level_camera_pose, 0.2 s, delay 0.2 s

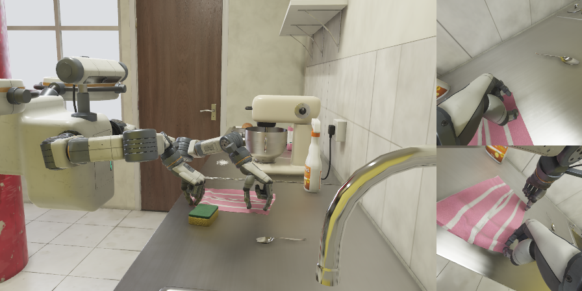R -75 409 1109, -1 100 1, 99 1 -14, 0, tips 16 40 123, 17 55 124, 6 45 63, -10 43 56, -22 42 51. L 130 398 1057, -8 96 -26, -98 -2 21, 21, tips 15 -22 124, 15 -72 125, 6 -43 74, -10 -40 66, -21 -39 60. Camera 1333, 0 19 98, 100 -2 0
R481602527499600501599501486000t500500500i500500500m500500500r500500500l500500500 L533600514492596474402498521021t500500500i500500500m500500500r500500500l500500500

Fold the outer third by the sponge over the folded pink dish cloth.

R481604527499600500599501486000t501512496i502489496r500500499 L532603514492596474403498522021t500499500r500500499
